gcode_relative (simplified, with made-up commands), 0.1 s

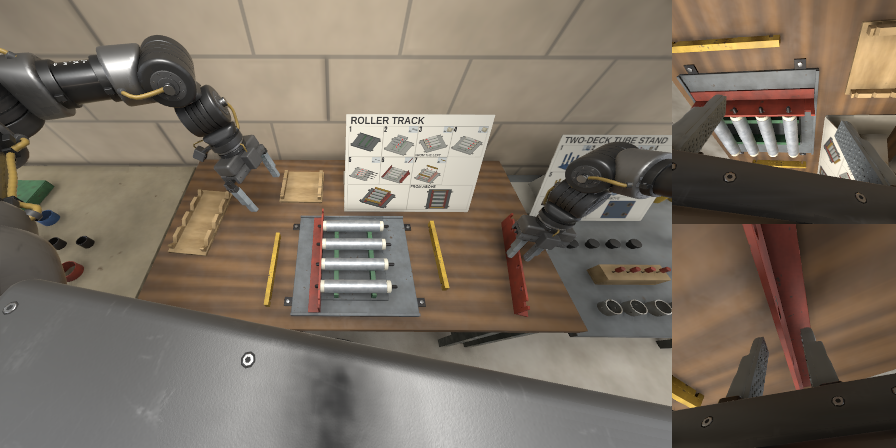R 495 -441 58, -21 2 -98, -7 -100 0, 34. L 481 265 202, -5 -34 -94, 99 -14 0, 110. Base. Head 10 57. Camera 120 13 663, 53 10 -84, 18 -98 0

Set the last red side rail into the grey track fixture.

T1 G91 G1 X0.3 Y-0.9 Z-2.7
